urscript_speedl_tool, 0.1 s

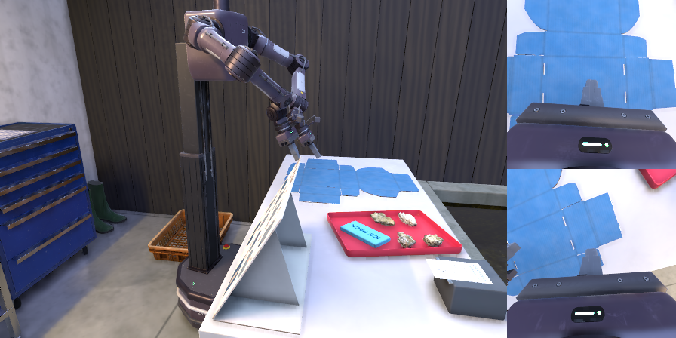R 176 387 1318, 41 90 -13, -45 7 -89, 0. L 297 428 1490, 53 82 -20, -30 -3 -95, 0. Base. Camera 1342, -1 31 95, 100 2 0

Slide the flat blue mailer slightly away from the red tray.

speedl(in_tool([0.000, 0.000, 0.000, 0.00, 0.00, 0.00]), a=5) # right
rq_move(255) # right
speedl(in_tool([0.000, 0.000, 0.000, 0.00, 0.00, 0.00]), a=5) # left
rq_move(255) # left
set_base([-0.014, 0.039, 0.11])
